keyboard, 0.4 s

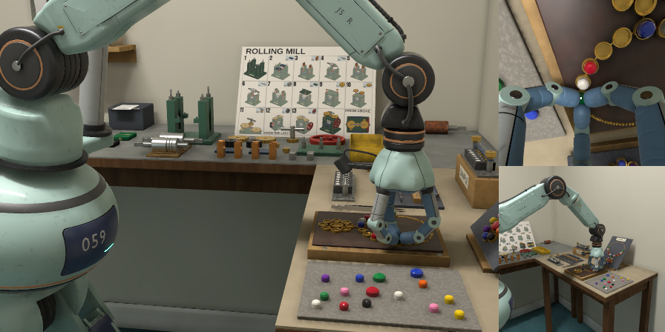R 225 346 857, 0 100 0, 80 0 60, 6, tips 0 -11 133, 9 6 133, -9 5 133. Camera 367, 0 25 97, 100 1 0

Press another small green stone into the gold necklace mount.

> d1 r2 z8 thumb 0 -19 11 index 21 14 17 middle -21 13 17
